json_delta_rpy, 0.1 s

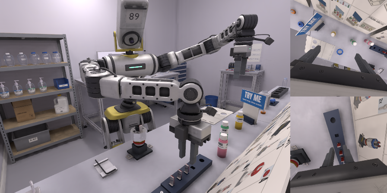R 563 -54 78, 0 0 -100, 98 17 0, 28. L 460 341 281, 0 0 -100, 34 -94 0, 110. Base. Camera 860 -354 394, -84 45 -28, 48 87 -4

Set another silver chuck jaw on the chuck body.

{"right": {"position": {"x": 0.0, "y": 0.1, "z": -6.6}, "rotation": {"roll": 0.0, "pitch": 0.0, "yaw": 0.5}}}
